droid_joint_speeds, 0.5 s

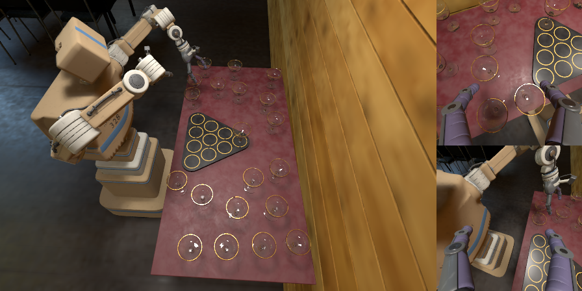R joints 150 20 -115 86 4 68 -141, 316 21 419, -29 69 -66, 95 29 -12, 126, tips 0 -74 146, 0 74 147. L joints 123 58 -85 116 -84 5 -139, 467 306 211, 49 -18 -85, -35 -93 0, 109, tips 0 63 146, 0 -62 147. Torso joints 305. Base. Camera 617 -687 1009, -3 55 -84, 100 5 0

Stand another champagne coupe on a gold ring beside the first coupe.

[-0.04, 0.83, 0.04, 0.84, -1.43, -1.05, 0.02, 0.00, 0.000, 0.000, 0.000, 0.000, 0.000, 0.000, -0.01, 0.01, 0.00, 0.00, 0.01, 0.00, 0.00, 0.13, 0.000, 0.000, 0.000, 0.000, 0.000, 0.000, 0.002, 0.000, 0.000, 0.000]
